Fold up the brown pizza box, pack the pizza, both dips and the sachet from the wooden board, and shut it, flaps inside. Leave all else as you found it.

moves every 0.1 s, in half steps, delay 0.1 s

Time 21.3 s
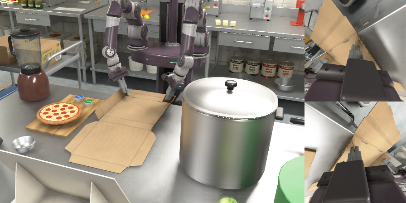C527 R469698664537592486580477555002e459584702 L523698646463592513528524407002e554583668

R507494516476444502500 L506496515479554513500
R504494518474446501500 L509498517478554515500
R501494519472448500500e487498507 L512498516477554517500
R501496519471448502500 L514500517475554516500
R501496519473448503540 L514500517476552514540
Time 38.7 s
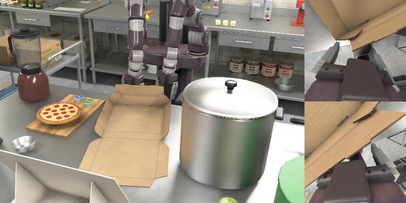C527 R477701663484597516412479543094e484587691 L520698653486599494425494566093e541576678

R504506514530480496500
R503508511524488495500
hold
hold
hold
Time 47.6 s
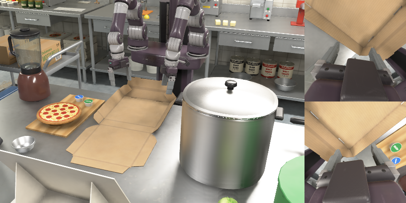C527 R463681658512599490428502431094e468573709 L524680638485599500487498599094e552572680

R468506574492448489500 L573506538500554512500
R469522572493458492500 L569522536500542509500
R474552563496474495500 L560550532500526504500
R480578548 L548576525
R487596527502498501500 L528596516
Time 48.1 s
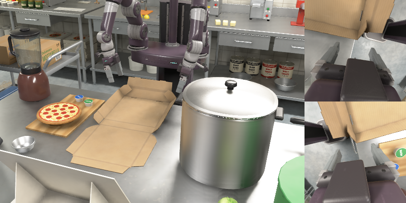C527 R454688678525596490463500407094e456574713 L543687647475596508530499596094e564573675

R495598513 L514598508
R499564506 L506564506
L503522504
hold
R503498504
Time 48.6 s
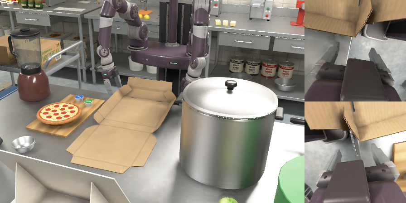C527 R453704681525597492464501407094e451583707 L546703648475597509530499596094e563582666

R503500499 L499500502
R510500494498498499500 L490500506502500501500
R519498490497498496500 L480500512501498503500
R524494490495500497500 L475496516497498505500
R525492491492500498500 L474490513494498506500
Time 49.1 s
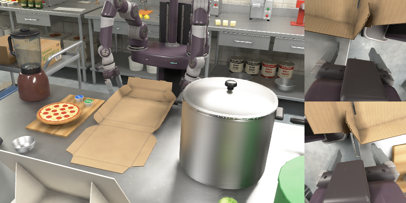C527 R455704679526596491465501406094e452584706 L543703650475596509529499596094e562582667

R527490492488502500500e514490499 L475488511492496507500
R527490492487504502500 L475490511490496506500
R527490492487504502500 L475490509488498505500
R527492492486504504500e510496506 L474492510488498505500e489498535
R527496492488502505500 L474496513488496505500
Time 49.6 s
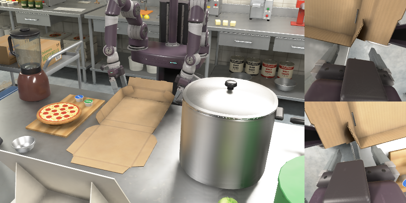C527 R462702677524595481462491408094e457581707 L536701652470595500526508596094e559580671

R526500494491502504500 L474500513491498504500
R521498496 L483500509
hold
hold
hold
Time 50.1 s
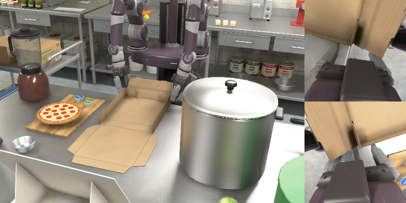C527 R466701676521594474460484410094e462581710 L532701654468594492523516596094e557581678

hold
hold
R507500499493498501500 L495500504494500503500
R508502498488500500500 L494502503491498504500
L493502508494500503500
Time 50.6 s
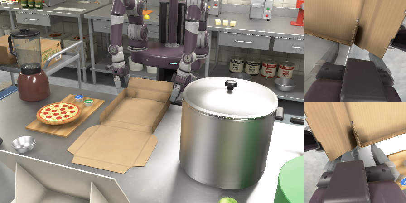C527 R466702675520594473460483410094e463582712 L532701653467594491522517596094e558581681

R506500501497498501500
hold
hold
R507498499
hold
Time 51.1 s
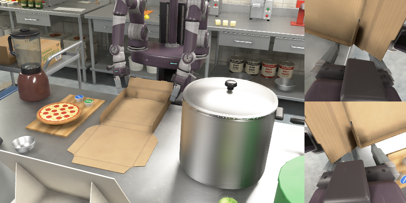C527 R467702675518593470458480412094e465584716 L531702654467594487520520596094e558583684

R509498500499498497500 L495498504
R514498499501512494500 L495496504503504502500
R521496496503530490500 L494496503506502501500
R525494496506542490500 L493496505506496501500
R526494494508544491500 L490494506508492502500
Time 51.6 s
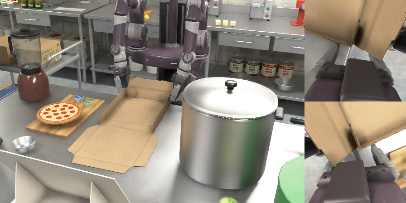C527 R468702675517593469447482417094e467583716 L531701654467594489519518597094e558582683

R525494493511542492500 L488494509508486502500
R523494492515540494500e521490479 L486496508508478502500e494502515
R518494492516530495500 L483496506508472502500e492502518
R515492494520518497500e503492470 L480496507506470501500e487498511
R510490494520512497500e506498485 L481496505507470499500e484496505
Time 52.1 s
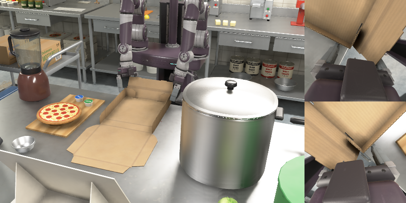C527 R473700673509596474417492444094e472580712 L529700655470595488499512599094e556582685

R509492496519508499500e506502497 L483498506504476500500e485498506
R508492498516506500500 L484496507503480502500
R510494499513504498500 L484496507504482500500
R505494498513504493500 L486494504505484498500
R504490497512504486500 L487494502509490496500
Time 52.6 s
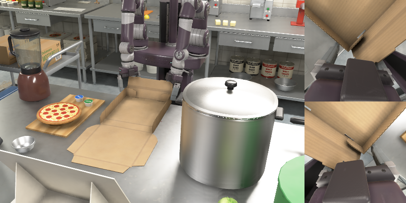C527 R474699673507599488412500453094e474579708 L526700656476596485472508596094e552580687

R505488496510504478500 L487492502513492493500
R505488496507506474500 L487492502512492491500
R505488496507506474500 L486494501511492492500
R505488496507506472500e458492456 L485496503512490495500e490498490
R506486497506506469500 L485494503512490495500
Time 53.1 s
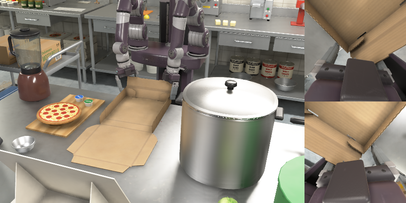C527 R474697672522597496410519460094e469580707 L524699656485599491461502592094e544576679

R508492498509510464500 L485492498511480497500
R507492492508514461500 L479494493505468503500
R505486491508518461500 L474494493502458508500
R506484494508520461500 L474492493502456508500
R506486494506514469500 L479492493501468507500
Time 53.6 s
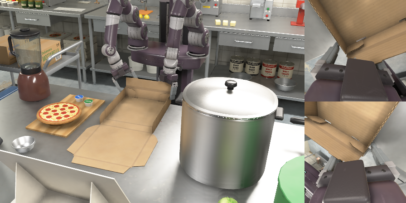C527 R474694670548588497415546475094e458582701 L521698655488599495437496578094e542576679

L487494495500486504500
L492496498
hold
hold
R510500499500508496500
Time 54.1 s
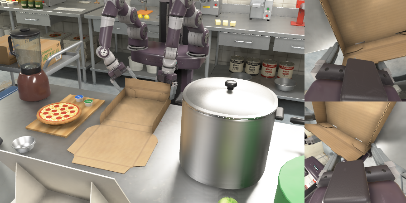C527 R474692669557582496419556482094e454584701 L520698654487599493426495567094e541577679

R513500493498522495500
R515500490500532496500
R516500488501534498500
R514502487503534504500
R514502487505532507500
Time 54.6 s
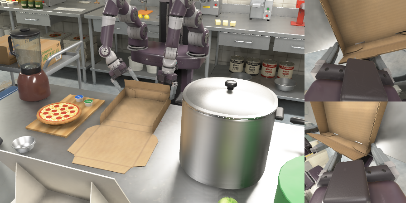C527 R475692666553583482416555502094e456581703 L520698654487599493426495567094e541577679

R514504487509532512500
R511506488513530514500
R509510489516528516500
R507510488518526517500
R507510488521526516500
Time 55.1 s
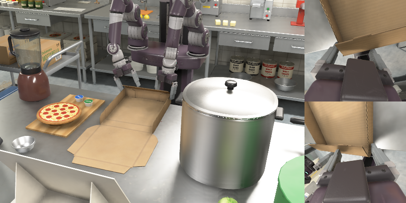C527 R476694663534592479413539530094e465578703 L520698654487599493426495567094e541577679

R505510487522526514500
R504512489521524516500
R503512490521520521500
R503514490520516525500
R504518493520512530500
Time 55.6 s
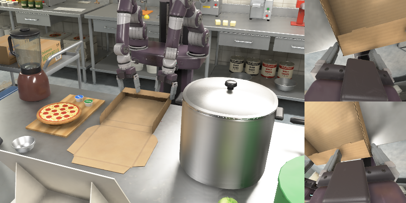C527 R475696661516598491415518549094e471579700 L520698654487599493426495567094e541577679

R505522496517506530500
R504524497516496529500
R505522498516486525500
R507520499515478518500
R508518502515474511500
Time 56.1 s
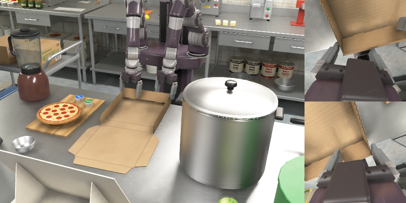C527 R475700661488599510412484545094e482586693 L520698654487599494425495566094e541577679

R509514505515472506500
R506512506518474501500
R503508506524476495500
R503506504520482493500
hold
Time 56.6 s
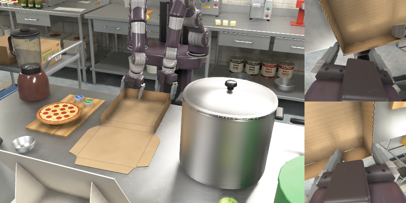C527 R476701663480595524406474524094e485591689 L520698655487599494425494566094e541577679

hold
L491492495501506503500
L493490496509510508500
L495486497518512513500
L493484496521508516500
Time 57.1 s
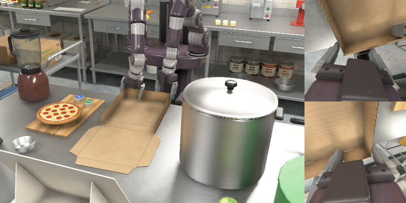C527 R476702663480595526406474522094e485591688 L520698655486599498426491567094e542577678

L491484492521500516500
L487488490516490512500
L484492488511482504500
L481496489509478500500
L483498490505478498500
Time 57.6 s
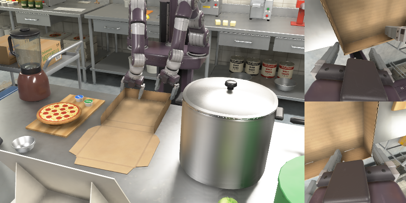C527 R476702663481595526406475522094e484591688 L519695653478596514421474556094e546579674

L485502494496486491500
R502504505 L489506496488496484500
R493504508 L496504495490502490500
R485504510 L504506493493504496500
L507510492491502491500
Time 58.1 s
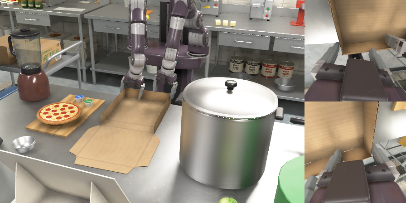C527 R475702663481595526406475522094e484591688 L518695653486599509414483548094e543578676

R494502506 L505514496488500484500
R496500507504492500500
R496500507503488502500 L501516498493500492500
R497500505502494501500 L502518497
R497500505503504499500 L504518497494498490500
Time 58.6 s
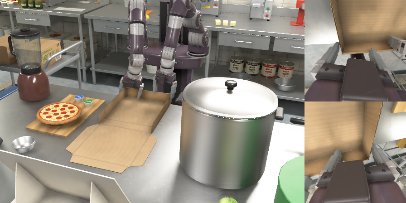C527 R474702663480594526405475516094e484592688 L519695652491599506414489550094e542578677

R498500503503506499500
hold
hold
R497484494484508500500 L504498497
R495468484465516497500 L502478497
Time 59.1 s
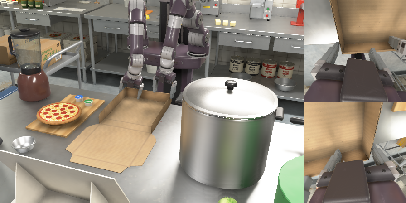C527 R474702664481595526405476520094e483590689 L519695652492600505414490550094e541578678

R494446483459510495500 L504460493
R492434489462498495460 L505454487495496497460
R489448496474496493460 L510470462495492497460
R484474500486498492460 L515488433495490497460
R479492500495500493500 L518502411494488499478
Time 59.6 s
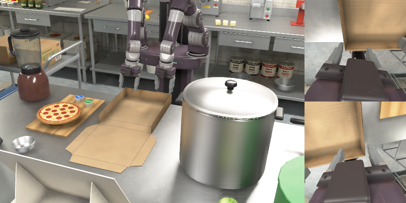C527 R472690661487599498405488529059e480577701 L520687648495600502412495548055e544574681

R480498503498502492500 L519508405492488498500
R480498507498502492500 L519508405492486498500
R479496509498502492500 L520504408491486500500
R481496510498502492500 L520504408491486500500
R482498508498502492500 L518506414491488500500
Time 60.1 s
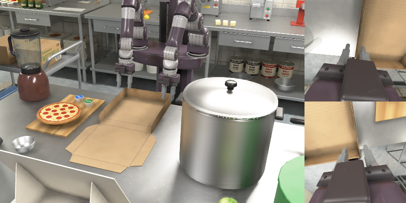C527 R467689661494600494405496531050e475575704 L524688623496600496407498537033e546582670

R488498505 L512504445494492499500
R495498502498500499500 L505500480
R501498503 L501498498
hold
hold
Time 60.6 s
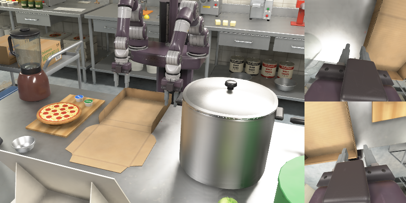C527 R464689662498600493405500531050e472574705 L527689610497600492405500532033e548587664

hold
hold
R501502503
hold
hold
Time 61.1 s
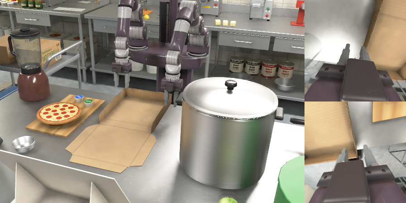C527 R464689662498600493405500531050e472574705 L527689610497600492405500532033e548587664

hold
B504500500
B514500500
B527500500
B540500500
